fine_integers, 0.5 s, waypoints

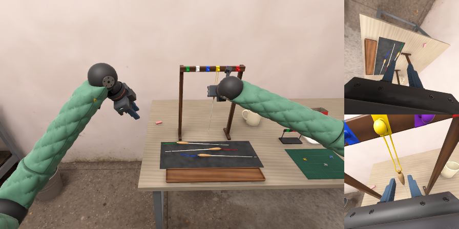R 887 -322 297, 86 -10 -50, -11 -99 1, 32. L 770 52 287, 33 -38 -86, 94 6 33, 32. Camera 153 -14 665, 83 -11 -54, -13 -99 0
88656,-32206,29666,26681,-1417,15358,3241,76996,5223,28697,18528,18452,-547,3167

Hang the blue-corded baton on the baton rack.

79442,-33630,29939,27302,-3757,14851,3241,75727,-7955,21630,19464,18407,-2520,3167
